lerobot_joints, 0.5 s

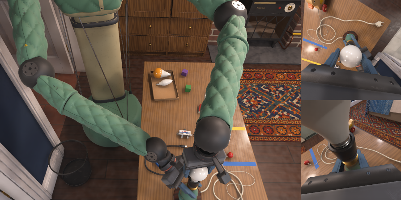R joints 60 1 -85 52 -145 19 -149, 993 269 108, 62 58 -53, 69 -73 0, 36. L joints 72 32 -77 67 74 -85 31, 980 259 247, 2 -1 -100, -5 -100 1, 64. Torso joints 875. Base. Camera 1230 41 930, -63 15 -76, 22 97 1
{"right_j1.pos": 59.7, "right_j2.pos": 1.3, "right_j3.pos": -85.0, "right_j4.pos": 52.4, "right_j5.pos": -144.6, "right_j6.pos": 18.9, "right_j7.pos": -148.8, "right_grip.pos": 33, "left_j1.pos": 71.9, "left_j2.pos": 32.4, "left_j3.pos": -77.1, "left_j4.pos": 67.3, "left_j5.pos": 73.8, "left_j6.pos": -85.0, "left_j7.pos": 30.9, "left_grip.pos": 59, "t1.pos": 875.1, "forward.pos": 0.0, "left.pos": 0.0, "turn_left.pos": 0.0}

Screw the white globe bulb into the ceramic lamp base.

{"right_j1.pos": 59.7, "right_j2.pos": 1.4, "right_j3.pos": -84.9, "right_j4.pos": 52.5, "right_j5.pos": -144.9, "right_j6.pos": 19.1, "right_j7.pos": -148.7, "right_grip.pos": 28, "left_j1.pos": 72.2, "left_j2.pos": 31.8, "left_j3.pos": -77.2, "left_j4.pos": 66.2, "left_j5.pos": 74.2, "left_j6.pos": -86.7, "left_j7.pos": 32.3, "left_grip.pos": 50, "t1.pos": 875.2, "forward.pos": 0.0, "left.pos": 0.0, "turn_left.pos": 0.0}
